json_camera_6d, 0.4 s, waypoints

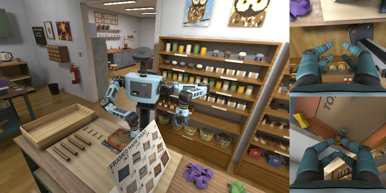R -47 338 985, 17 89 42, -4 -42 91, 14, tips 19 -15 130, 19 15 130, -19 6 127, -19 -6 127. L 254 195 966, -4 90 42, -82 -27 51, 21, tips 18 19 131, 19 -19 131, -19 -19 131, -19 19 131. Base. Camera 787, 4 -91 -42
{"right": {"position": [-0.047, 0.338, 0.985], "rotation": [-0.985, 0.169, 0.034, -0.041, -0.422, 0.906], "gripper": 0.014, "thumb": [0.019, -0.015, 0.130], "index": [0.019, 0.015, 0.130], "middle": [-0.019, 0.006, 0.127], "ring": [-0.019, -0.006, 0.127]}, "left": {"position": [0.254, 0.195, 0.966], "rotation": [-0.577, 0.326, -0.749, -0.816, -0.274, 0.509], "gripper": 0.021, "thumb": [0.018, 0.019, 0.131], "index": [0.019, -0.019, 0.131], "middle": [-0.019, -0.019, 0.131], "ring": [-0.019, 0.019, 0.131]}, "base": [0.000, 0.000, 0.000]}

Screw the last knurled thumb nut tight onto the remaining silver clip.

{"right": {"position": [-0.048, 0.341, 0.979], "rotation": [-0.917, 0.007, 0.398, 0.366, -0.380, 0.850], "gripper": 0.001, "thumb": [0.018, 0.008, 0.118], "index": [0.019, -0.022, 0.108], "middle": [-0.019, -0.018, 0.110], "ring": [-0.019, 0.019, 0.111]}, "left": {"position": [0.254, 0.195, 0.966], "rotation": [-0.577, 0.329, -0.748, -0.816, -0.274, 0.509], "gripper": 0.021, "thumb": [0.018, 0.019, 0.131], "index": [0.019, -0.019, 0.131], "middle": [-0.019, -0.019, 0.131], "ring": [-0.019, 0.019, 0.131]}, "base": [-0.001, 0.000, -0.001]}
